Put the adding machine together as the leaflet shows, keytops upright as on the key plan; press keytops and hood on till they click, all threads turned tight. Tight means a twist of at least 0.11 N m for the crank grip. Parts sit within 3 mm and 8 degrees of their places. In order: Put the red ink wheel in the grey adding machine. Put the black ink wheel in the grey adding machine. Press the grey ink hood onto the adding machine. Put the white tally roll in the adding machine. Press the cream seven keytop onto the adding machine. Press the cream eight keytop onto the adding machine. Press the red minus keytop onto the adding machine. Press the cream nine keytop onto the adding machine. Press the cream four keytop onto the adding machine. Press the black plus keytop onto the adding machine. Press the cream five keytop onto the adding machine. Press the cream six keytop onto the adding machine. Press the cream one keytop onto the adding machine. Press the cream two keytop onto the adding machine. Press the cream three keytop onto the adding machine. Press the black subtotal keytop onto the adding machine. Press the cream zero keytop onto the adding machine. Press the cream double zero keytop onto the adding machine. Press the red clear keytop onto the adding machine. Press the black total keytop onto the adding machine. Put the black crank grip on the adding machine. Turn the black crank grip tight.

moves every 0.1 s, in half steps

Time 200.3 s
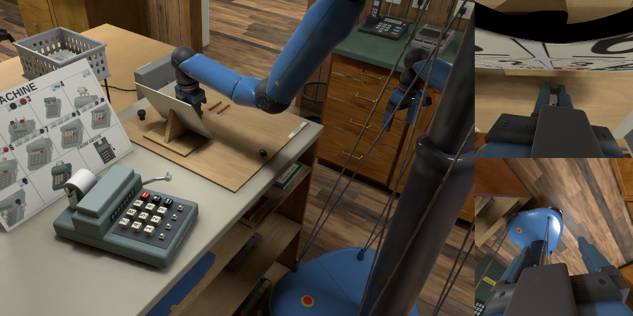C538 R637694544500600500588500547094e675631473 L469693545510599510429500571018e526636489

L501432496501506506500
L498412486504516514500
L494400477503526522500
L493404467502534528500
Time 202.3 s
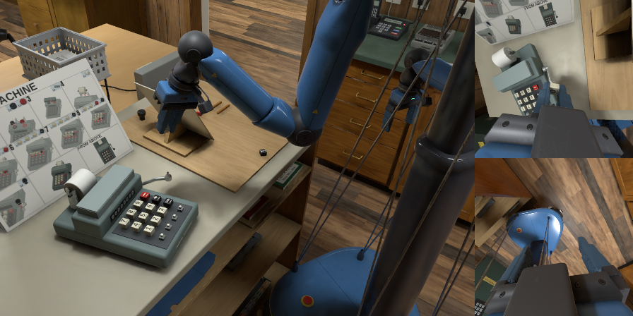C538 R637694544500600500588500547094e675631473 L458651465465594503581528552018e542644465

L497548389473546486500
L499548391475546484500
L501550392477546481500
L501548392478548479500
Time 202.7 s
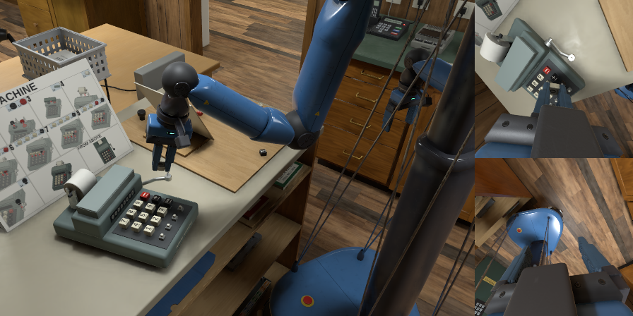C538 R637694544500600500588500547094e675631473 L458660444475597497595525519018e539643460

L505548392478548477500
L508548395482546478500
L509546403484544478500
L508540424487534482500
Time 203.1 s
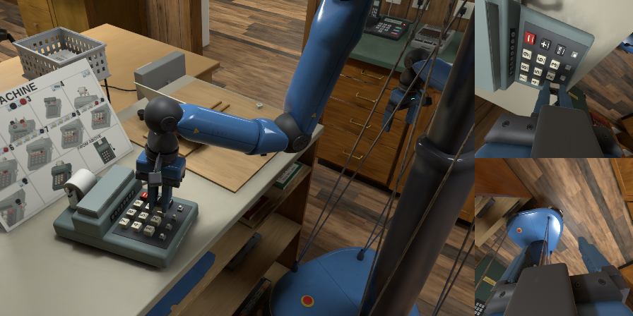C538 R637694544500600500588500547094e675631473 L460672418491599490597507477018e534641455

L508536446492522487500
L504528473497512494500
L501522492
L500514500
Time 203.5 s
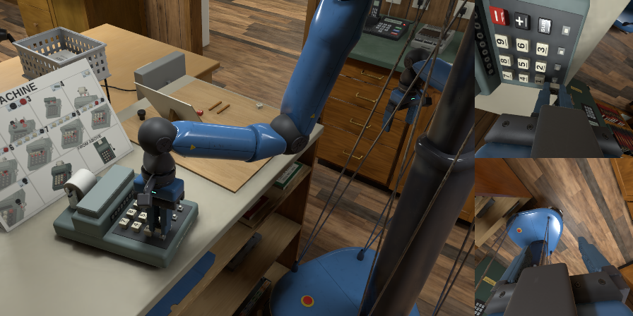C538 R637694544500600500588500547094e675631473 L461679411495599487594500467018e533641453

L500508500
L500504500
hold
hold
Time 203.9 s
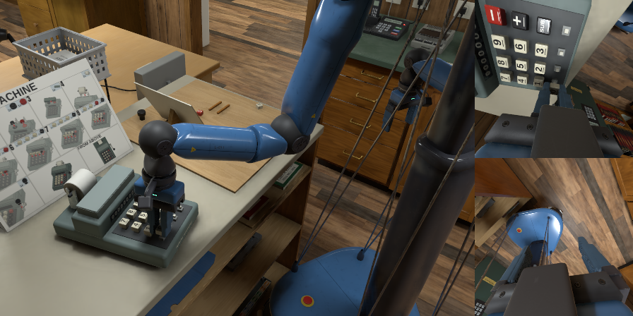C538 R637694544500600500588500547094e675631473 L461680411495599487594500467018e533641453

hold
L500504502
L502512502
L502518502
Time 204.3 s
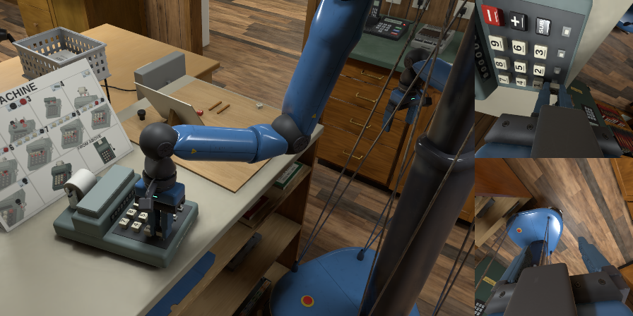C538 R637694544500600500588500547094e675631473 L461681411495599487594500467018e533641453

L502520502
L500522500
L500524500
L502524500
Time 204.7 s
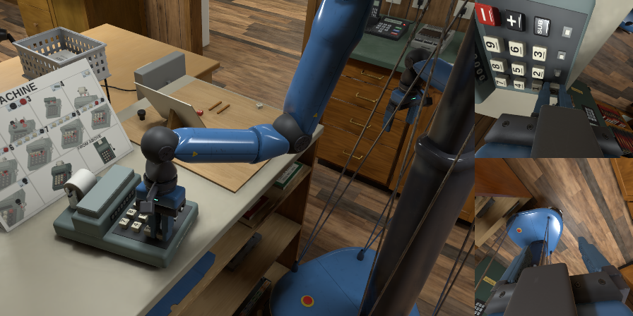C538 R637694544500600500588500547094e675631473 L461683411494599487594501467018e534641454

L500526500
L500516500
L500504500
L500498500
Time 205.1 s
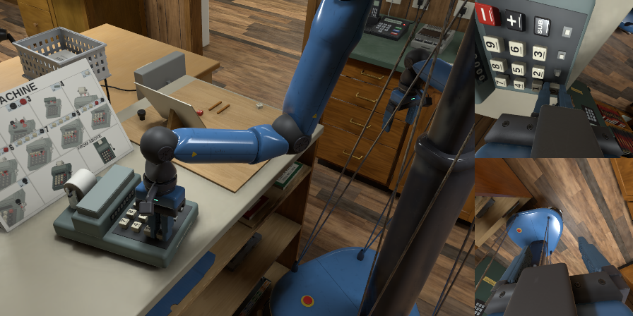C538 R637694544500600500588500547094e675631473 L461683411495599487594500467018e534641453

L500496500
L500494500
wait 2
L500498500500500500510
L500500500498500500505
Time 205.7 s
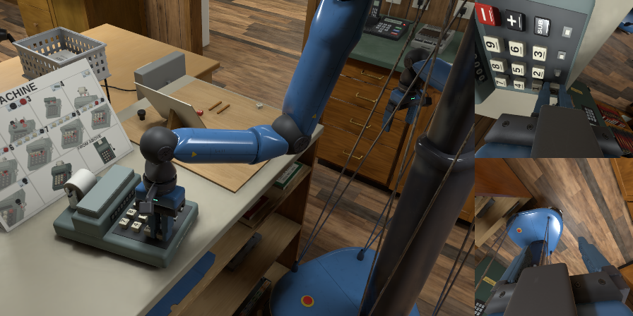C538 R637694544500600500588500547094e675631473 L461683411495599487594500467018e534641454

hold
hold
hold
hold
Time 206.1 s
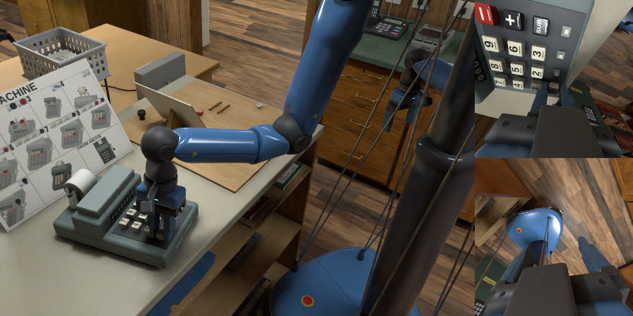C538 R637694544500600500588500547094e675631473 L461683411495599486594500467025e534641454

hold
hold
hold
L500486500
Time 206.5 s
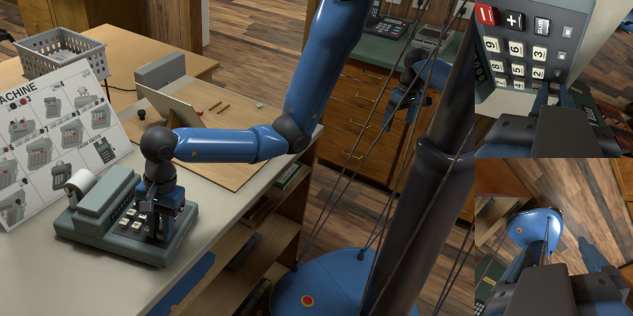C538 R637694544500600500588500547094e675631473 L461683411495599486594500467023e534641454

L503472504500502500511
L509462519
L519462542502504500500
L532472572502508500500
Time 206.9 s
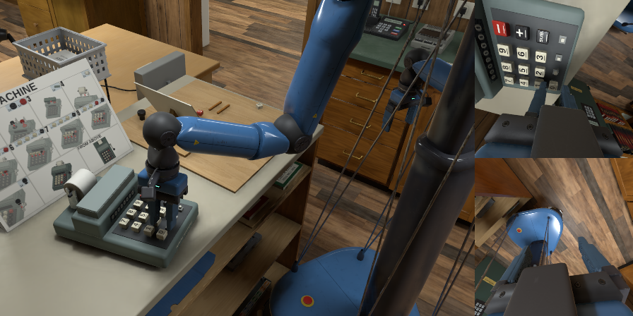C538 R637694544500600500588500547094e675631473 L463676415494599487594501465034e535642455

L544484598500512498500
L548494612500514498500
L547502616502516500500
L547508616502516500500
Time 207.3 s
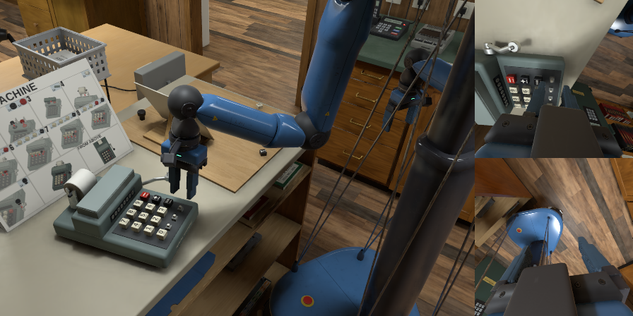C538 R637694544500600500588500547094e675631473 L472674439493599487590500455034e549644463

L547510616502516500500
L547510616502516500500
L547510616502518500500
L547510616504518499500
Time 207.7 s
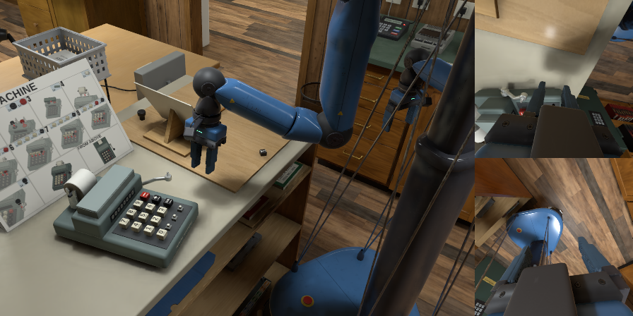C538 R637694544500600500588500547094e675631473 L482676465492599488583500445034e562645465

L547512616504516497500
L545512616502516498500
L545512616502518500500
L545512618502518500500
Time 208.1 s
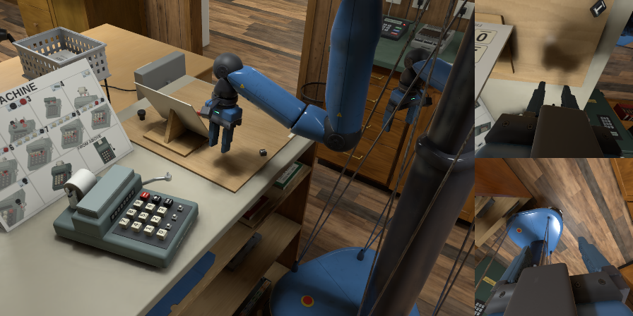C538 R637694544500600500588500547094e675631473 L492678490491599490575500434034e565644461

L545512618502518500500
L545512618502518500500
L545512618502518498500
L545512618502518498500
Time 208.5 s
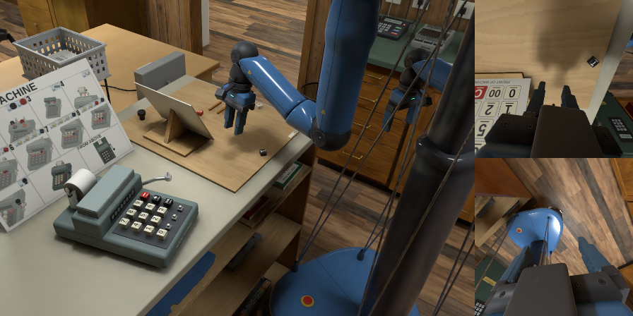C538 R637694544500600500588500547094e675631473 L502681516489599491566500425034e558645463

L545512618502516500500
L545512620502516500500
L545512618502518498500
L545512618502518498500
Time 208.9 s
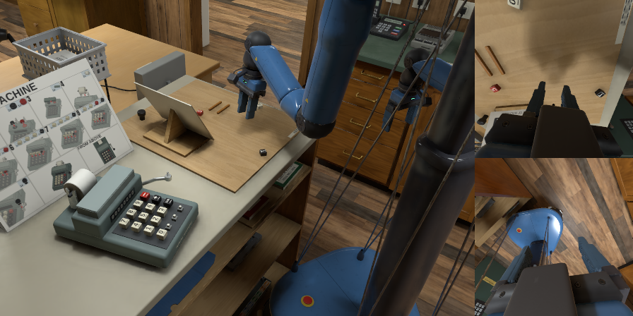C538 R637694544500600500588500547094e675631473 L510683539488599492557500418034e551644476

L545512618502516500500
L542514615502514500500
L539518605502512500500
L531516578
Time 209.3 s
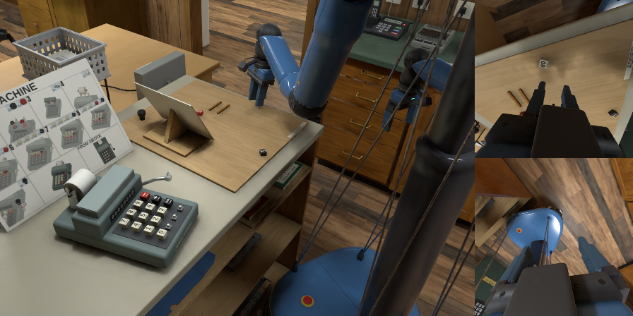C538 R637694544500600500588500547094e675631473 L520687566487599493546500411034e549640494

L520514551500504498500
L510512527
L504508510502500500500
hold
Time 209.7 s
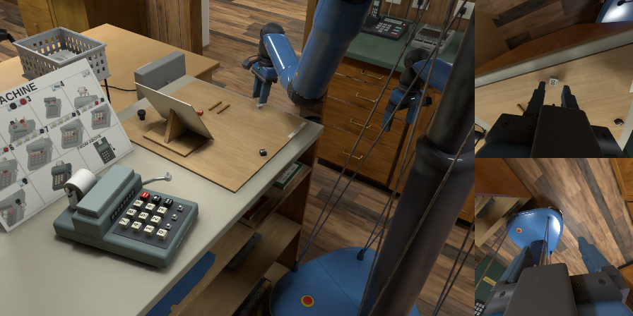C538 R637694544500600500588500547094e675631473 L523689574488599493545499411034e549637500

hold
hold
hold
L498514500500502500500
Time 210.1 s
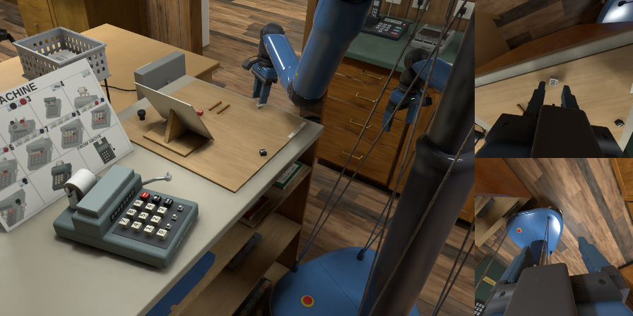C538 R637694544500600500588500547094e675631473 L523690574487599494545500411034e549638500

L498526500500504500500
L500528500500504500500
L500524500
L500516500
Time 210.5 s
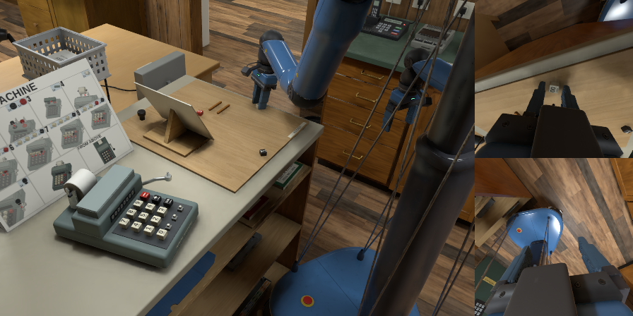C538 R637694544500600500588500547094e675631473 L523695574487599494543500410034e549638499

L500508500
hold
L500500500
L500500500500500500466
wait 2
